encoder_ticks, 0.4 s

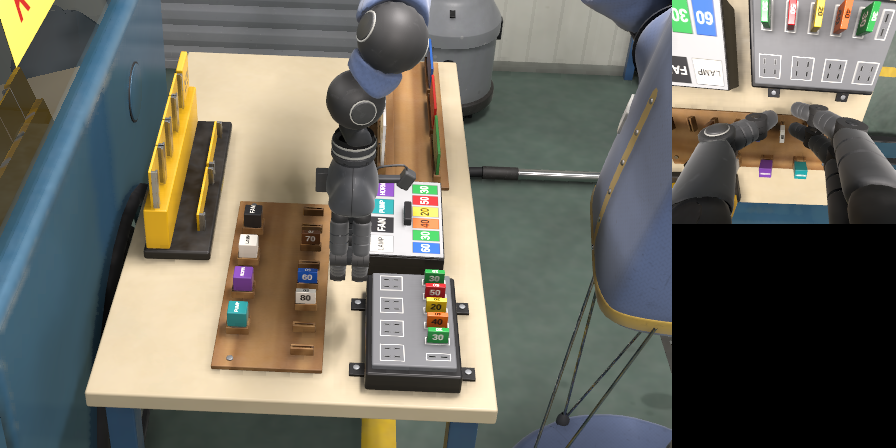R joints 125 -5 -104 106 -63 28 106, 541 264 101, 0 1 -100, -14 99 1, 15, tips 0 -20 177, 15 18 178, -15 18 178. Torso joints 504. Camera 387 1488 1067, 11 -80 -59, -99 -16 3
3471,1995,860,3259,1336,2370,3253,15,0,-20,177,15,18,178,-15,18,178,504

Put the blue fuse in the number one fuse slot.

3444,2026,806,3231,1336,2347,3181,15,0,-20,177,15,18,178,-15,18,178,504
